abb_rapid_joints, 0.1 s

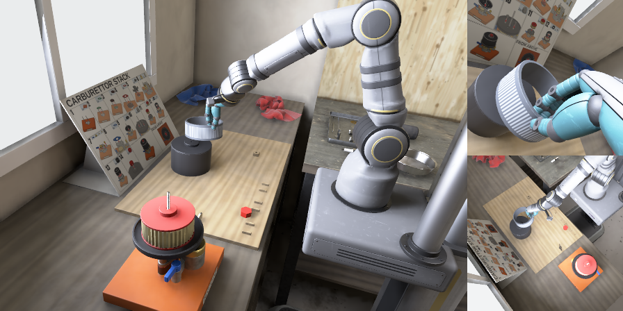R joints -13 11 -16 118 -50 30 83, 496 -85 1009, 4 -4 -100, 71 -70 5, 0, tips 13 34 104, 20 46 105, 8 46 105. Torso joints 586. Base. Camera 209 779 1430, 21 -84 -49, -95 -29 9
MoveAbsJ [-13.4,10.8,-16.4,118.0,-50.4,30.3,82.6], vmax, fine, tool0;
g_MoveTo 0.0;
Set_thumb [12.5,34.4,103.9];
Set_index [20.4,45.9,105.2];
Set_middle [7.8,46.3,105.5];
Set_torso [585.6];
Set_base [0.0,0.0,0.0];

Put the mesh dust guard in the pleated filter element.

MoveAbsJ [-19.6,3.9,-12.3,122.1,-52.4,36.2,86.1], vmax, fine, tool0;
Set_thumb [15.5,54.4,95.9];
Set_index [17.8,35.5,100.7];
Set_middle [4.8,34.3,99.5];
Set_base [0.0,-0.1,0.0];
